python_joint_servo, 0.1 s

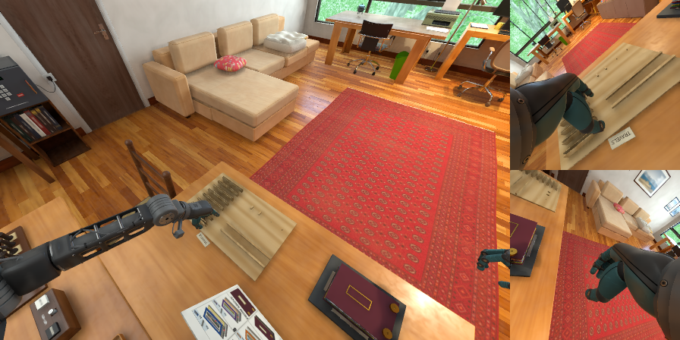R joints 60 62 -59 53 -71 67 115, 601 -541 226, 0 -1 -100, 71 70 0, 33, tips 15 23 124, 24 71 125, 6 71 125, -10 40 66. L joints 11 66 -33 107 59 -43 3, 490 334 112, -1 1 -100, -89 46 1, 37, tips 15 -20 124, 15 -100 126, 6 -44 74, -10 -40 66. Torso joints 456. Base. Camera 233 28 818, 62 24 -75, 36 -93 0
right.servo_j([1.051, 1.081, -1.021, 0.930, -1.238, 1.165, 2.013])
right.gripper.move(0.033)
right.move_thumb(0.015, 0.023, 0.124)
right.move_index(0.024, 0.071, 0.125)
right.move_middle(0.006, 0.071, 0.125)
right.move_ring(-0.010, 0.040, 0.066)
left.servo_j([0.194, 1.151, -0.571, 1.873, 1.025, -0.748, 0.054])
left.gripper.move(0.037)
left.move_thumb(0.015, -0.020, 0.124)
left.move_index(0.015, -0.100, 0.126)
left.move_middle(0.006, -0.044, 0.074)
left.move_ring(-0.010, -0.040, 0.066)
torso.move(0.456)
base.move(0.000, 0.000, 0.000)

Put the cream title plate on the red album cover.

right.servo_j([1.051, 1.081, -1.022, 0.929, -1.239, 1.165, 2.013])
left.servo_j([0.122, 1.205, -0.558, 1.861, 1.044, -0.664, 0.056])
left.gripper.move(0.030)
left.move_thumb(0.015, -0.022, 0.124)
left.move_index(0.015, -0.097, 0.126)
left.move_middle(0.006, -0.043, 0.074)
left.move_ring(-0.010, -0.040, 0.065)
